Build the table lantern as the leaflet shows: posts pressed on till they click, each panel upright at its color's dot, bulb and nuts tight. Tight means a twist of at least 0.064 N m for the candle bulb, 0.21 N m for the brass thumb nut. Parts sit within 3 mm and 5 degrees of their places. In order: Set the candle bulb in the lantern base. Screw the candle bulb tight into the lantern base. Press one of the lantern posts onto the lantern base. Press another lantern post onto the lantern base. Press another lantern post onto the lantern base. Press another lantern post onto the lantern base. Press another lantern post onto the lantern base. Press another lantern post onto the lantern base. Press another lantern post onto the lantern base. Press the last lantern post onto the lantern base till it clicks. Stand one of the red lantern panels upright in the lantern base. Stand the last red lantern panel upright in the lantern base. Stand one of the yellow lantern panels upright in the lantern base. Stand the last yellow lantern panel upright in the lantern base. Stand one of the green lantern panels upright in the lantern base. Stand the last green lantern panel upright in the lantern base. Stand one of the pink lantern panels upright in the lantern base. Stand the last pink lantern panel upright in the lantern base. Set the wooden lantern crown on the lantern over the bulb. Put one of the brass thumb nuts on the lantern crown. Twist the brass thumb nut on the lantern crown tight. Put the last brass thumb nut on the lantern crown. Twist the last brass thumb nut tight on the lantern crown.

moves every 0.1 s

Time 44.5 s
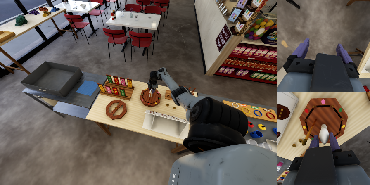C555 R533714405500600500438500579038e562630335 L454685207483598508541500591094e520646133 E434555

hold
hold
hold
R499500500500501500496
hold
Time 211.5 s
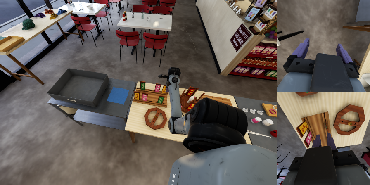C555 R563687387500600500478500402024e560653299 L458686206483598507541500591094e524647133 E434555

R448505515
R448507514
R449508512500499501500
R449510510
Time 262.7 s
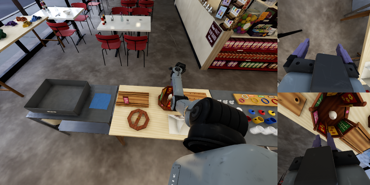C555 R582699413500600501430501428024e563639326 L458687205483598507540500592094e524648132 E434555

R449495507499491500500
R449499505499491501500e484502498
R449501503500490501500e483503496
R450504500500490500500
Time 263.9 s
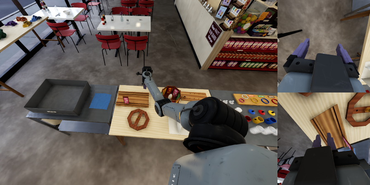C555 R514705406500600500467500406024e539642321 L458687205483598507540500592094e524648132 E434555

R452507484500491500500
R453507484500491501500
R453507482500490501500
R452506482501490500500
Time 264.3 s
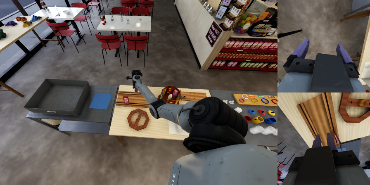C555 R493708399500600500481500402024e531641318 L458687205483598507540500592094e524648132 E434555

R453507481500491500500
R454506481500491500500
R457507482500493500500
R463508485500496501500
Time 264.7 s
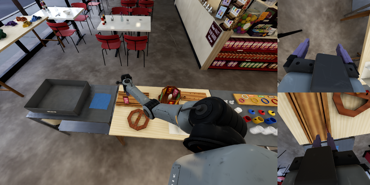C555 R473711391500600500493500400024e521639317 L458687205483598507540500592094e524648132 E434555

R475512490500498501500e488494501
R488517495
R497520499
R500520501
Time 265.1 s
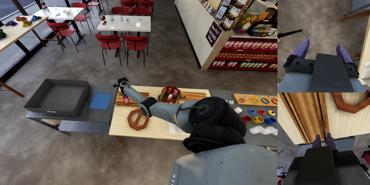C555 R468719388500600500494500400024e517635318 L458687205483598507540500592094e524648132 E434555

R500512501
R500504500
hold
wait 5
R499500500
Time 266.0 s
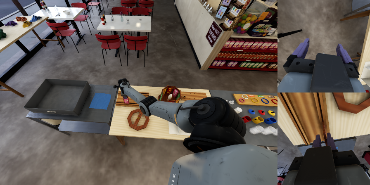C555 R468721389500600500494500400024e516634319 L458687205483598507540500592094e524648132 E434555

hold
R500499500
hold
R500500499500500500476
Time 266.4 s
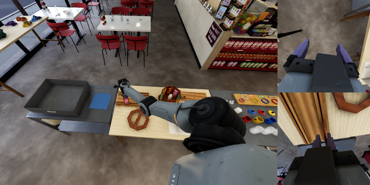C555 R468721389500600500494500400024e516634319 L458687205483598507540500592094e524648132 E434555

hold
hold
hold
hold
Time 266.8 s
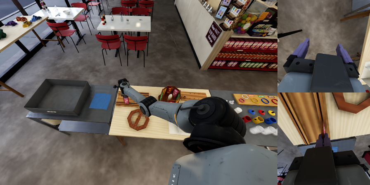C555 R468721388500600500494500400005e516634319 L458687205483598507540500592094e524648132 E434555

hold
hold
hold
R500491500
R501483500
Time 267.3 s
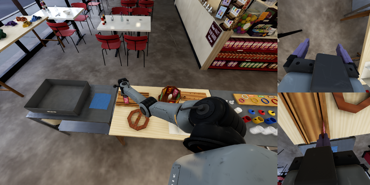C555 R468718388499600500494500400005e516635318 L458687205483598507540500592094e524648132 E434555

R506484499
R514489499500501500500
R528491498500506500500
R540492497499511499500
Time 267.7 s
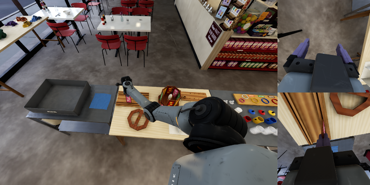C555 R477713388499600500488500401005e522641313 L458687205483598507540500592094e524649132 E434555

R547493497499512499500
R548494498500513500500
R550496497500514500500
R550497497500513499500
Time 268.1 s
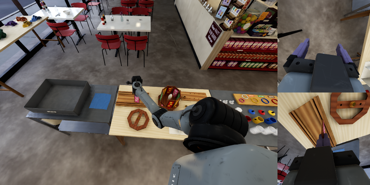C555 R499710387499600500468500405005e535648307 L458687205483598507540500592094e524649132 E434555

R550497498500513499500
R549498498499513500500
R549500496499514500500
R549500494500514500500
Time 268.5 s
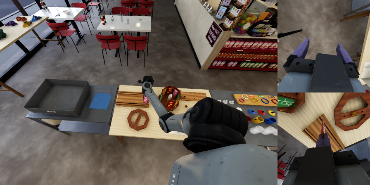C555 R521709385499600500449500414005e545652301 L458687205483598507540500592094e524648132 E434555

R549500493500513499500
R549500493500513499500
R549499493500513500500
R548499492500513500500
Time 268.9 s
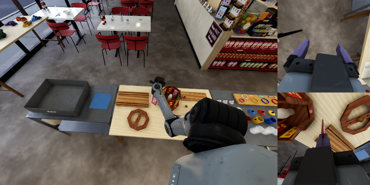C555 R543709382499600500432500426005e553654296 L458687205483598507540500592094e524648132 E434555

R548500493500513499500
R546501494500512499500
R537502498500508500500
R525503502
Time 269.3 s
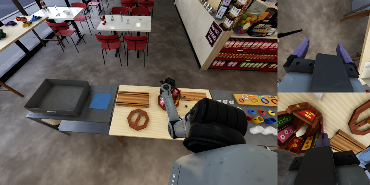C555 R561710380499600500422500437005e557655293 L458687205483598507540500592094e524648132 E434555

R512502503
hold
hold
hold
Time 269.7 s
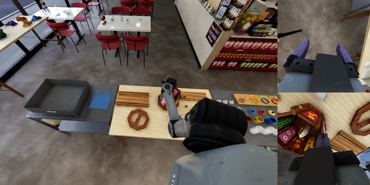C555 R563710381500600500423500437005e557655294 L458687205483598507540500592094e524648132 E434555

R504501502
R507501505
R506502505
R503502503
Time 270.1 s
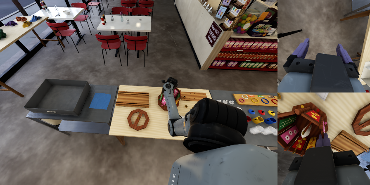C555 R565711383500600500423500437005e557654295 L458687205483598507540500592094e524648132 E434555

R501505501
R501507501
R500509500
R500511499e496501497
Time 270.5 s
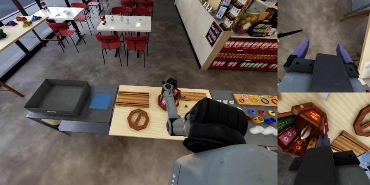C555 R566714383500600500423500437005e555654296 L458687205483598507540500592094e524648132 E434555

R500512499e496501498
R500510500e496500500
R499506500
hold
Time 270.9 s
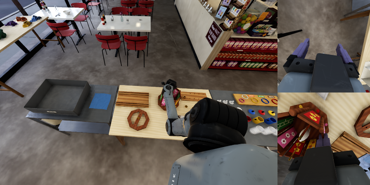C555 R565717383500600500422500437005e554654295 L458687205483598507540500592094e524648132 E434555

hold
R500503499500500500525
hold
hold
hold
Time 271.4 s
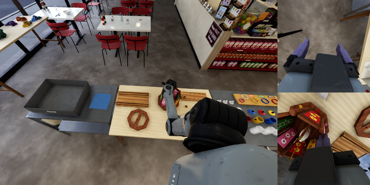C555 R566717383500600500422500437005e554654296 L458687205483598507540500592094e524648132 E434555

hold
hold
hold
hold
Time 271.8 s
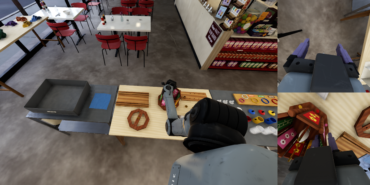C555 R565718383500600500422500437030e554654295 L458687205483598507540500592094e524648132 E434555

hold
hold
R500488500
R500477500
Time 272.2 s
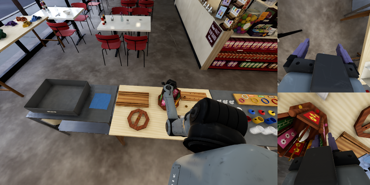C555 R565716383500600500422500437030e555654295 L457687205483598507540500592094e524648132 E434555

R497475499
R491479496500498500500
R479489490500492500500
R467500483499486500500
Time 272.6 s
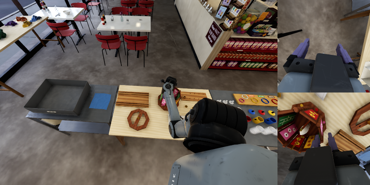C555 R561707381500600501426501433030e558655292 L458687205483598507540500592094e524648132 E434555

R459509480499483500500
R457513480500482500500
R457515479500481500500
R457516479500480501500
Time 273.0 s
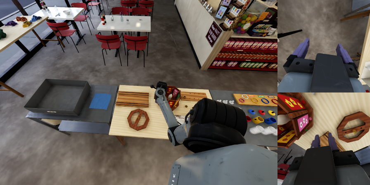C555 R542712371501600500447500415030e556656284 L458687205483598507540500592094e524648132 E434555

R458517479500481501500
R458517479500481500500
R459518477500481500500
R460519476500481501500
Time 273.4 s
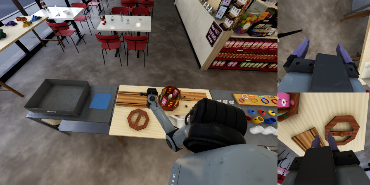C555 R524720362500600500475500403030e553657278 L458687205483598507540500592094e524648132 E434555

R461522475500482501500
R463523476500482500500
R465525476500481500500
R468527477500482501500e495500495
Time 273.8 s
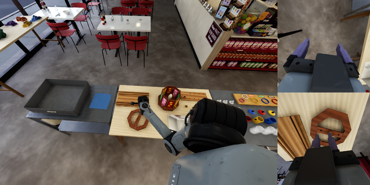C555 R507730350500600500504500400030e550657274 L458687205483598507540500592094e524648132 E434555

R476525481500488501500e495500497
R486521488500495500500
R493512495500498500500
hold
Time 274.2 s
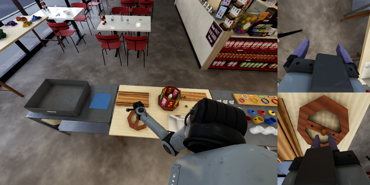C555 R500739345500600500516500401030e548656274 L457687205483598507540500592094e524648132 E434555

hold
hold
hold
R500506500500500500514
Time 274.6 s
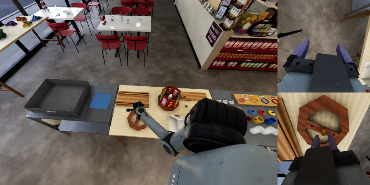C555 R500739345500600500516500401030e548656274 L458687205483598507540500592094e524648132 E434555

R500513501
R500518501
R500519500
R501518500
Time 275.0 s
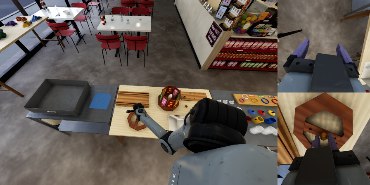C555 R500748345500600500516500401030e545656276 L458687205483598507540500592094e524648132 E434555

R501515500
R500509500
hold
hold
hold
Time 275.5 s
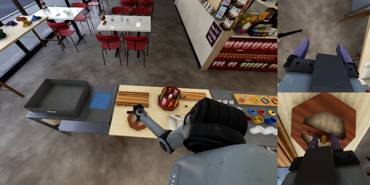C555 R500751345500600500516500401044e543656277 L458687205483598507540500592094e524648132 E434555

hold
hold
R500500500500500500460
R500500500500500500460
R500500500500500500460
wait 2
R500500500500500500467
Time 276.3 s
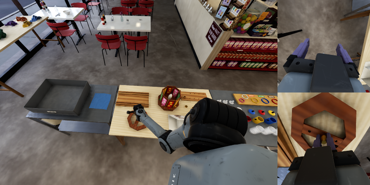C555 R500751345500600500516500401021e543656277 L458687205483598507540500592094e524648132 E434555

hold
hold
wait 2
R500490501
R501479503
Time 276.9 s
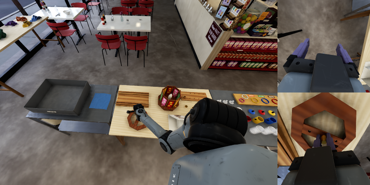C555 R500748345500600500516500401021e544656276 L458687205483598507540500592094e524648132 E434555

R506471512500499500500
R511466521500498500500
R516463529500496500500
R519463532500495500500
